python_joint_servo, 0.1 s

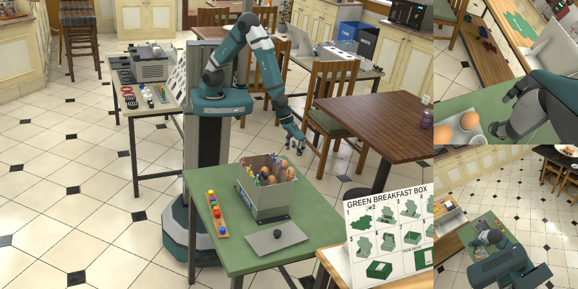R joints -38 27 124 -4 0, 437 317 161, -5 -4 -100, 78 62 -6, 26, tips 15 18 125, 16 76 126, 6 43 74. Torso joints 677. Base. Camera 1813 -311 1033, -85 17 -51, 17 98 5
arm.servo_j([-0.669, 0.468, 2.163, -0.070, -0.003])
arm.gripper.move(0.026)
arm.move_thumb(0.015, 0.018, 0.125)
arm.move_index(0.016, 0.076, 0.126)
arm.move_middle(0.006, 0.043, 0.074)
torso.move(0.677)
base.move(0.000, 0.000, 0.000)

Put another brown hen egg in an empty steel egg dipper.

arm.servo_j([-0.703, 0.582, 2.191, -0.274, -0.145])
arm.gripper.move(0.027)
arm.move_index(0.015, 0.076, 0.126)
arm.move_middle(0.006, 0.044, 0.074)
base.move(0.000, 0.000, 0.001)
